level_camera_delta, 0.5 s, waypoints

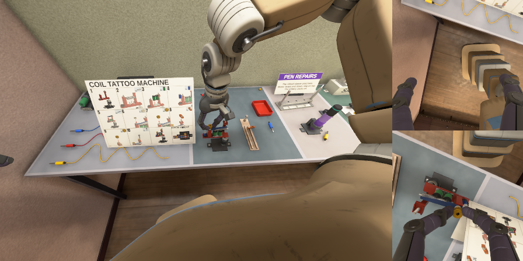R 54 372 295, 0 100 0, -92 0 -40, 10, tips 0 -13 146, 0 13 146. L -376 191 54, 0 100 0, 92 0 38, 126, tips 0 75 146, 0 -74 147. Base. Camera 1357, 0 81 59, 100 0 0

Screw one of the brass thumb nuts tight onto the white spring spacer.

R497501501500628500490t500512495i500484493 L500500500 B500500500
